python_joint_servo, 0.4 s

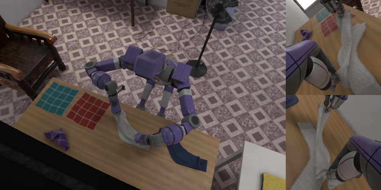R joints 105 60 -59 133 74 -75 32, 447 -123 942, 0 1 -100, 78 62 0, 0, tips 15 40 125, 16 53 126, 6 45 63, -10 44 55. L joints 108 37 -57 81 102 -87 -47, 561 114 943, 0 0 -100, -3 100 0, 0, tips 14 -40 123, 16 -54 124, 6 -45 62, -10 -43 56. Torso joints 327. Base. Camera 919 276 2184, -47 -21 -86, -43 90 1
right.servo_j([1.828, 1.043, -1.027, 2.313, 1.292, -1.316, 0.557])
right.gripper.move(0.000)
right.move_thumb(0.015, 0.040, 0.125)
right.move_index(0.016, 0.053, 0.126)
right.move_middle(0.006, 0.045, 0.063)
right.move_ring(-0.010, 0.044, 0.055)
left.servo_j([1.894, 0.649, -0.995, 1.415, 1.775, -1.512, -0.812])
left.gripper.move(0.000)
left.move_thumb(0.014, -0.040, 0.123)
left.move_index(0.016, -0.054, 0.124)
left.move_middle(0.006, -0.045, 0.062)
left.move_ring(-0.010, -0.043, 0.056)
torso.move(0.327)
base.move(0.000, 0.000, 0.000)

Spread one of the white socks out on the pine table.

right.servo_j([1.829, 1.040, -1.028, 2.312, 1.291, -1.318, 0.558])
right.move_thumb(0.019, 0.072, 0.110)
right.move_index(0.023, 0.023, 0.110)
right.move_ring(-0.010, 0.043, 0.056)
left.servo_j([1.893, 0.649, -0.994, 1.413, 1.776, -1.513, -0.814])
left.move_thumb(0.018, -0.065, 0.112)
left.move_index(0.021, -0.031, 0.112)
left.move_middle(0.006, -0.045, 0.063)
base.move(-0.003, -0.007, 0.000)
